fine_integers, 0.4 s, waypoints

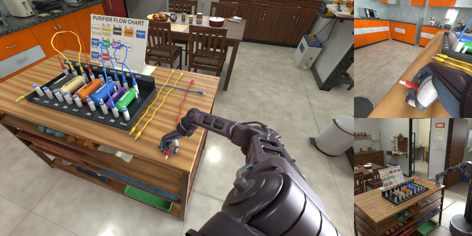R 425 -271 5, -33 44 -84, 81 58 -2, 3, tips 14 27 90, 15 48 91, 5 37 57, -8 33 52, -17 33 47. Base. Head -41 46. Camera 112 -56 616, 53 -45 -72, -65 -76 0
42522,-27142,510,-11955,-23057,-3312,264,1415,2721,9008,1542,4831,9125,538,3658,5701,-790,3337,5211,-1741,3317,4711,0,0,0,-7123,7979

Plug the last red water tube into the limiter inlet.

42592,-27160,3553,-11949,-23059,-3328,0,1735,4693,7795,1944,2927,7821,539,3649,5462,-787,3333,4920,-1743,3317,4516,-3,-13,1,-7119,7979
